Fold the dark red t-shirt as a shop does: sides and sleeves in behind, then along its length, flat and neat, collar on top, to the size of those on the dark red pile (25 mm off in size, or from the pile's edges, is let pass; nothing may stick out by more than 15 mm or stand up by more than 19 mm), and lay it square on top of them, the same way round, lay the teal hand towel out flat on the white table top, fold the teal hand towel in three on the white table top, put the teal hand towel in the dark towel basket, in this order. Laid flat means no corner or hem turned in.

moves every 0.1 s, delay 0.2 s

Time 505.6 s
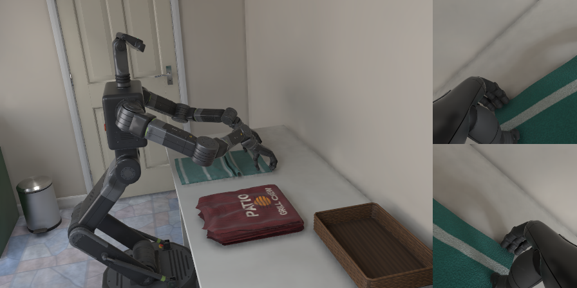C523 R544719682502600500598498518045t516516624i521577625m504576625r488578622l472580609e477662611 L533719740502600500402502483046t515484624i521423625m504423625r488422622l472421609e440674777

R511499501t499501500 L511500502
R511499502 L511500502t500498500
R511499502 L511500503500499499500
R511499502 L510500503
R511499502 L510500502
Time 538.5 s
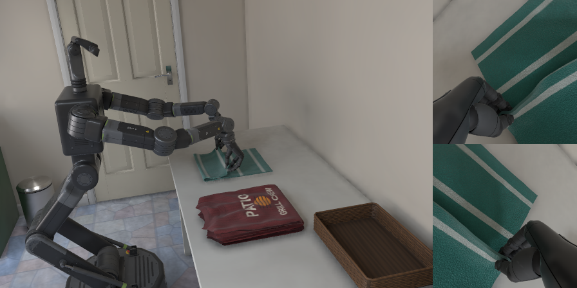C523 R501711672460591492590540518000t516538625i522551626m503545625r488547622l473549609e435654624 L488711734460591493410459482000t516458624i522448626m502454625r488453621l472451610e409659753

hold
L498498500
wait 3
R501502500 L501502500
R503505500 L503506500
R503507501 L504507500499500500500
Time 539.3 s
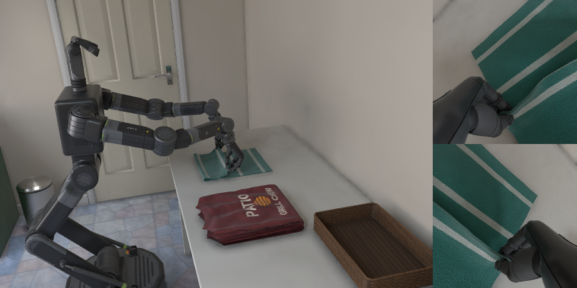C523 R501711672460591492590540518000t516538625i522551626m503545625r488547622l473549609e435654624 L488711734460591493410460482000t516458624i522448626m502454625r488453621l472451610e409659753

R503507501 L503507501
L501503500500500500500
L499500500
hold
hold
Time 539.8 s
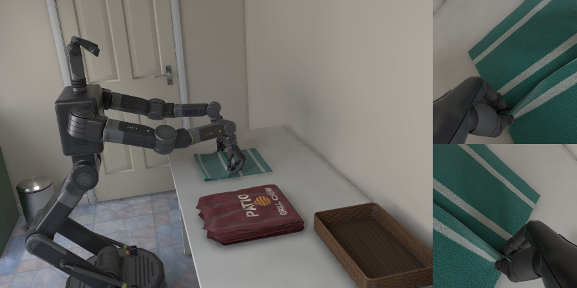C523 R503715673460591492590541518000t516538625i522551626m503545625r488547622l473549609e435654628 L490715735460591492410459483000t516458624i522448626m502454625r488453621l472451610e410658749

hold
R501498500501501499500 L501498501500500498500t503471486
R503497500501501497500t501522490i498489495m501499498r499504500l499505501 L504497501500500497500t501481491i498513494m502502497r499495501l499495500
R507497500501500495500t500503497i499505499m501513501r498513501l498511501 L507496501501500495500t499501498i499495500m501488500r499488501l498485501
R509497501502499493500t499488500i500515501m500521502r499519500l499521501 L510496501502500493500t499516500i499485499m500479501r499481501l500480500
R512497502502500491500t499485500i500516500m500520501r500520501l501518500 L512497503502500491500t498520502i499485500m501483501r500485500l501482500
